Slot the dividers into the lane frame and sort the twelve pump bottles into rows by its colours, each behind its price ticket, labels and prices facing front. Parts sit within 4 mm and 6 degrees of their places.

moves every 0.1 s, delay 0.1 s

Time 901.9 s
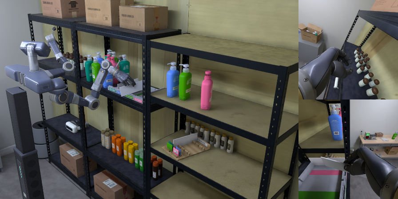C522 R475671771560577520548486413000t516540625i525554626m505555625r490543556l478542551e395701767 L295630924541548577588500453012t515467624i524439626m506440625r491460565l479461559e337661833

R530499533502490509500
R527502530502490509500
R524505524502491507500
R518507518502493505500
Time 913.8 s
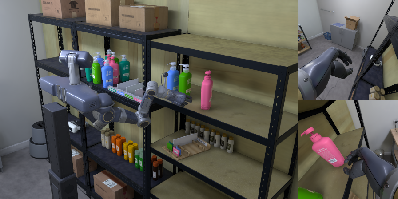C522 R563661660561548564572501431013t515533624i524561625m506560625r490540566l479539559e497703679 L367734828499572569600504497012t515467624i524439626m506440625r491460565l479461559e422729721

B508436499
B508437500
B508439499
B508441499
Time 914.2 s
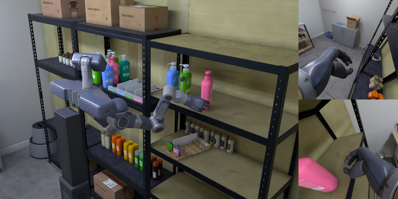C522 R586661641561548564572501431013t515533624i524561625m506560625r490540566l479539559e519703660 L389734809499572569600505497012t515467624i524439626m506440625r491460565l479461559e444729702

B507443499
B507446499
B506449499
B506452500
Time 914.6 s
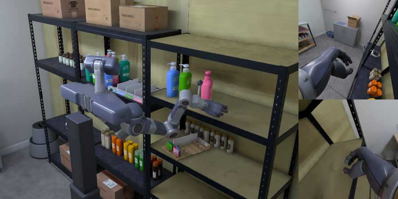C522 R605661624561548563572501430013t515533624i524561625m506560625r490540566l479539559e538703644 L410734793499572569600505496012t515467624i524439626m506440625r491460565l479461559e464729686

B506454500
B505458499
B505462499
B504466500
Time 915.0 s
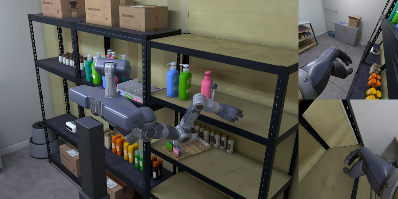C522 R621661611561548563571501430013t515533624i524561625m506560625r490540566l479539559e553703631 L425734780499572569600505496012t515467624i524439626m506440625r491460565l479461559e478729674

B504470500
B503474500
B503478500
B502483500
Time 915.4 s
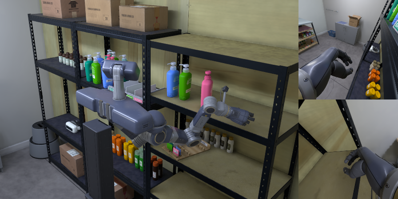C522 R630661602561548563572501430013t515533624i524561625m506560625r490540566l479539559e562703623 L435734771499572569600505496012t515467624i524439626m506440625r491460565l479461559e487729666

B502488499
B501493499
B500497500
hold
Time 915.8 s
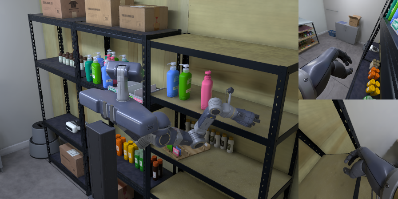C522 R634661599561548563571501430013t515533624i524561625m506560625r490540566l479539559e565703621 L439734768499572569600505496012t515467624i524439626m506440625r491460565l479461559e490729663

hold
hold
hold
hold
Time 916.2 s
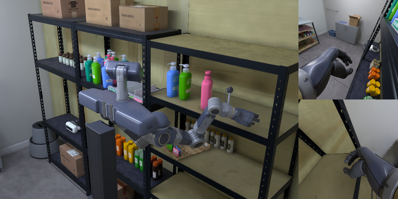C522 R633660599561547563571501430013t515533624i524561625m506560625r490540566l479539559e565703621 L438734769500572569600504496012t515467624i524439626m506440625r491460565l479461559e490729663

L506501493501502500500
L513503487501503500500
L519505481501504501500
L525507477501506501500
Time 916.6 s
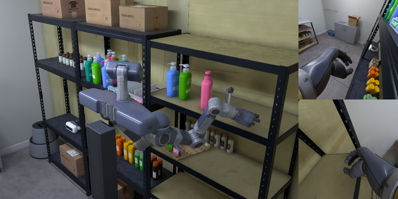C522 R634661599561548563571501430013t515533624i524561625m506560625r490540566l479539559e565703621 L443735765502572570600505493012t515467624i524439626m506440625r491460565l479461559e488732655

L530508472501507501500
L534509469500506501500e482506458
L536510469500506501500e484502461
L538511469499505501500
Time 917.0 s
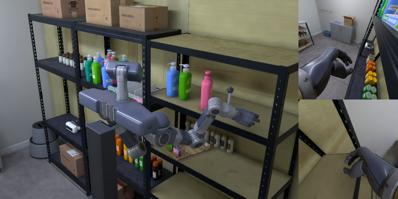C522 R634661599561548563571501430013t515533624i524561625m506560625r490540566l479539559e565703621 L457739752507570571598507483012t515467624i524439626m506440625r491460565l479461559e478736636

L538510468499504501500
L538510468498504501500
L539511469498503501500
L539510470498503502500
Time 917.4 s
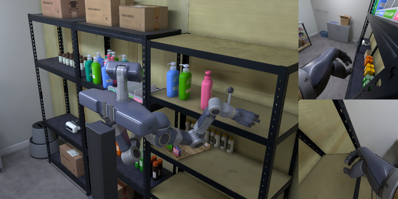C522 R634661599561548563571501430013t515533624i524561625m506560625r490540566l479539559e565703621 L475743738510571569597509477012t515467624i524439626m506440625r491460565l479461559e472735624

L540510471497503502500e501491485
L541510473497504502500e505490488
L542510477498505502500e505492492
L544510482499507502500e506494496
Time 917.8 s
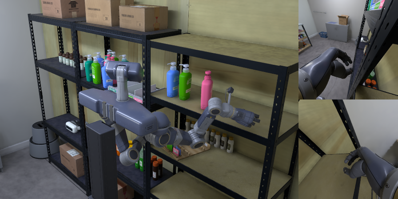C522 R634661599561548563571501430013t515533624i524561625m506560625r490540566l479539559e565703621 L493748725511574566595511471012t515467624i524439626m506440625r491460565l479461559e472731619

L545510488500510502500e508495500
L546509495500512502500
L546508504501514502500
L546507511502516501500
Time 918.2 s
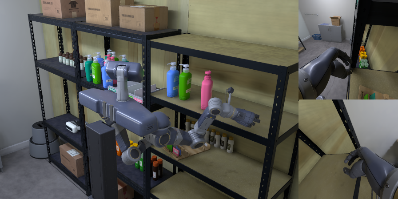C522 R634661599561548563571501430013t515533624i524561625m506560625r490540566l479539559e565703621 L515752720519574564589515457012t515467624i524439626m506440625r491460565l479461559e476730620

L545505515500517501500e517496513
L545503517497517502500e523490514
L545500518495516502500e528486517
L545498519493515502500e532482520
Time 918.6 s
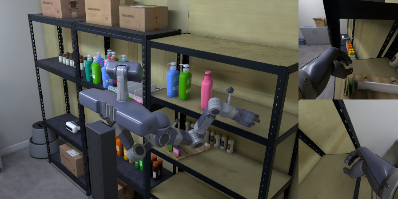C522 R634661599561548563571501430013t515533624i524561625m506560625r490540566l479539559e565703621 L537755727531576557575517436012t515467624i524439626m506440625r491460565l479461559e486726627

L545496520491513502500e535476524
L545495520489512502500e536471529
L542494519489512502500e533469532
L537494518490510502500e527470534
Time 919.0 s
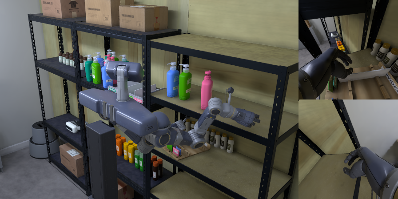C522 R634661599561548563571501430013t515533624i524561625m506560625r490540566l479539559e565703621 L558754734537585538561509421012t515467624i524439626m506440625r491460565l479461559e501714638

L530495515491508502500
L523498511493507501500
L513503507496505500500
L505508503498502500500
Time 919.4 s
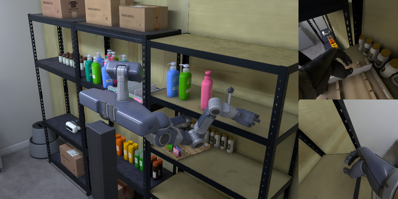C522 R634661599561548563571501430013t515533624i524561625m506560625r490540566l479539559e565703621 L571753739538590523551501414012t515467624i524439626m506440625r491460565l479461559e507706650

L500506501
hold
hold
hold
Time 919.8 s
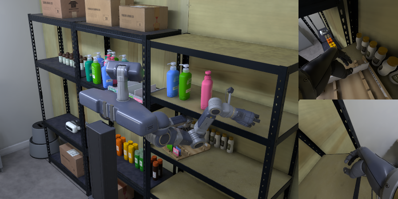C522 R634661599561547563571501430013t515533624i524561625m506560625r490540566l479539559e565703621 L572755740538590522550500413012t515467624i524439626m506440625r491460565l479461559e507706651

hold
hold
hold
L497499501
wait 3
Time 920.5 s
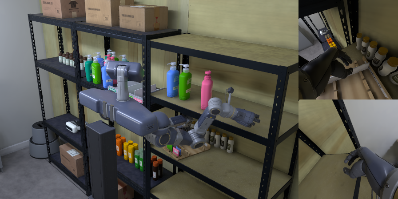C522 R634661599561548563571501430013t515533624i524561625m506560625r490540566l479539559e565703621 L572755740538590522550500413012t515467624i524439626m506440625r491460565l479461559e507706651

L498506498
L498512497
L498514498
L498513499
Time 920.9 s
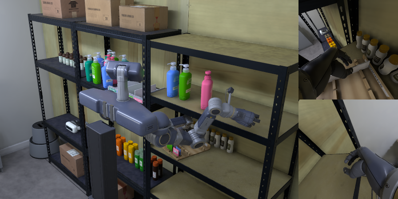C522 R634661599561548563571501430013t515533624i524561625m506560625r490540566l479539559e565703621 L572759739538590522550500414012t515467624i524439626m506440625r491460565l479461559e506708652

L498511500
L498508499
L498504499
L498501500
